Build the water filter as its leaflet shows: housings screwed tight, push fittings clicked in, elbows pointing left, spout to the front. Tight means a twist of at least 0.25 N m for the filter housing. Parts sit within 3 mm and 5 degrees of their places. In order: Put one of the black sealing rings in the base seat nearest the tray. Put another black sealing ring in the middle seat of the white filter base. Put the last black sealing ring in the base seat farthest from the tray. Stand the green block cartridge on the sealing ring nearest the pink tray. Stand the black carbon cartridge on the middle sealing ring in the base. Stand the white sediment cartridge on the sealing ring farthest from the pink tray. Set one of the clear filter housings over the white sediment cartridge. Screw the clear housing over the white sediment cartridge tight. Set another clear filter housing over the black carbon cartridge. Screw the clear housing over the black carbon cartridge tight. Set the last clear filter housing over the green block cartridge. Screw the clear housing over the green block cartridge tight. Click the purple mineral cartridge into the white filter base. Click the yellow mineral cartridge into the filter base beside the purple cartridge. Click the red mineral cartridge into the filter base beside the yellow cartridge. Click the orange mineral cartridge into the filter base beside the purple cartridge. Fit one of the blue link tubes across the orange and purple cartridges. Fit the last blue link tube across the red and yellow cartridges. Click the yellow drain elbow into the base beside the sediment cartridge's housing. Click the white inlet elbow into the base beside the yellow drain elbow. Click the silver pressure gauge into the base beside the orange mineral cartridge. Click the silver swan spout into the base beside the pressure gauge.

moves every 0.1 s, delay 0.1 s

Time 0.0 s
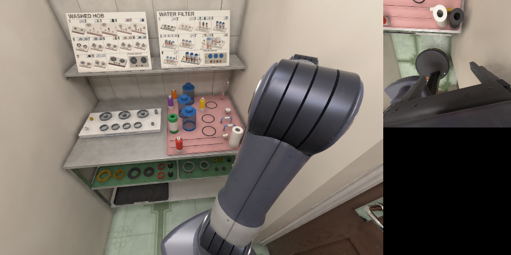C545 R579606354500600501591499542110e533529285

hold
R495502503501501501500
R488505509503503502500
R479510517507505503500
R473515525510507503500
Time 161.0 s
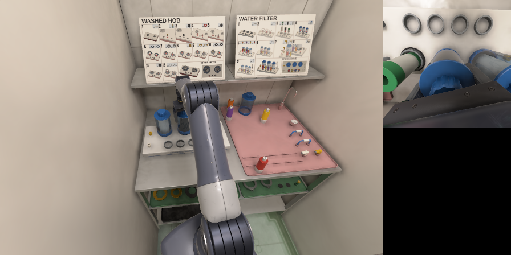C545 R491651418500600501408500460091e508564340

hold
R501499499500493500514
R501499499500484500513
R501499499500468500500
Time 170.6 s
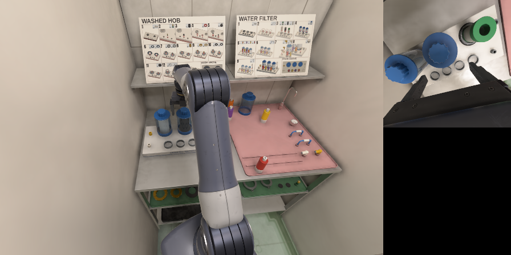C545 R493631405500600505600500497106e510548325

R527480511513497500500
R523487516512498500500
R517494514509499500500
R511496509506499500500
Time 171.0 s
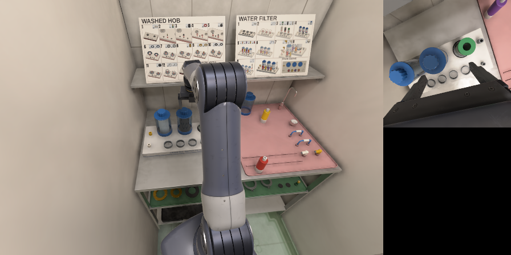C545 R504623410500597524600501500106e515541317

R505498504
R502499501501500500500
hold
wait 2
B499497500
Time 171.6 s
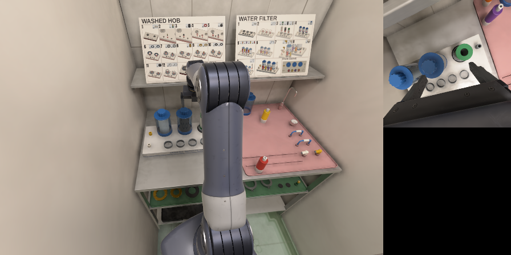C545 R506623412499596527600500500106e517541316

B496489500
B491476500
B487464499
B484455499
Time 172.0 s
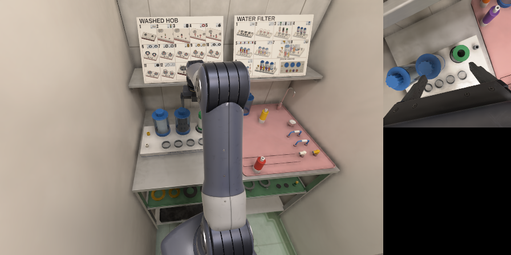C545 R506623412500596527600500500106e518541317

B481448499
R501500499 B479445500
B479443500
B479444499
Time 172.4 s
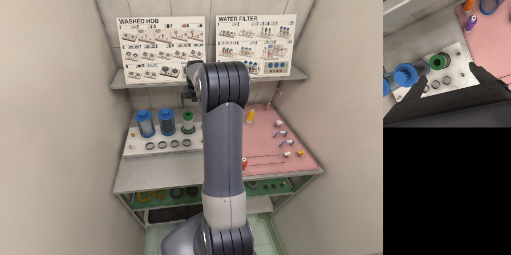C545 R506623412500596527600500500106e517541316

B481448499
B483455499
B487465499
B491476500
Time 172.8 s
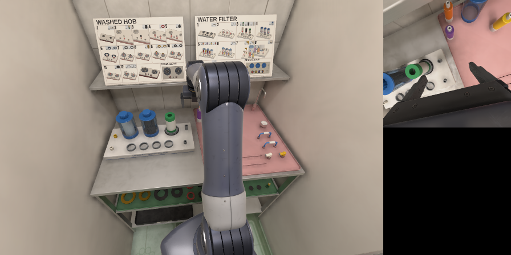C545 R506623412499596527600501500106e518541316

B496489500
hold
hold
hold
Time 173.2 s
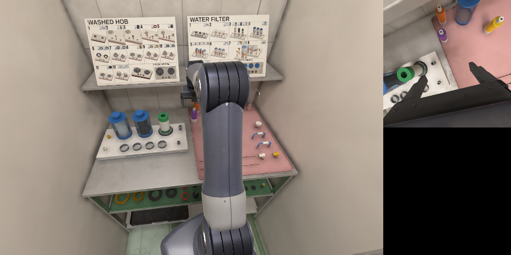C545 R506623412499596527600501500106e516541316

hold
R507502506504499500464
R513506514508499500500
R520510521512498500500
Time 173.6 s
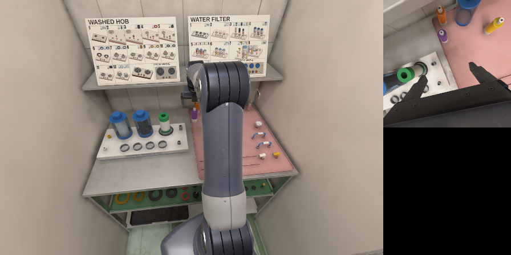C545 R508624414499595531600500501101e518541317

R525512527516497501500
R528512530518497501500
R529512531519497501500
R529513531520497501500
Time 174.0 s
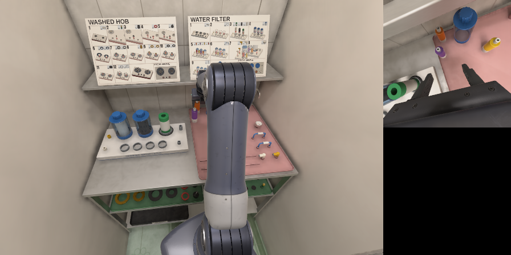C545 R518629426497585552600500505070e522543320

R528512530519497501500
R523509526516498501500
R520507523513498501500
R517506521512498501500
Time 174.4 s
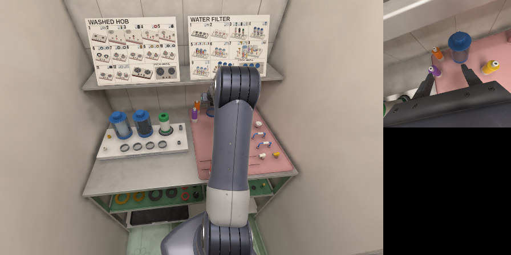C545 R528634438494571570600500509070e527547325

R517505521512499502500
R517503523512499502500
R517502525511498501500
R515503527511498501500
